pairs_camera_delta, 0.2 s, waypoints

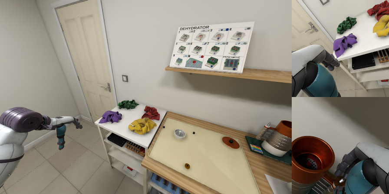R 988 225 563, 1 87 49, 38 -46 80, 20, tips 20 38 153, 34 78 155, 9 77 154. L -443 228 578, 0 88 47, -7 47 -88, 119, tips 21 14 152, 30 -130 154, 6 -130 154. Base. Camera 683, 0 -88 -47

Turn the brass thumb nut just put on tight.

R: position x=-1 y=-1 z=-1 rotation rx=+0.0 ry=+12.2 rz=+5.9 grip=-15 thumb thumb_x=+3 thumb_y=+16 thumb_z=-4 index index_x=-2 index_y=-10 index_z=-3 middle middle_x=+0 middle_y=-6 middle_z=-2 | L: position x=+0 y=+0 z=-1 | base forward=+0 left=+0 turn_left=+0.0
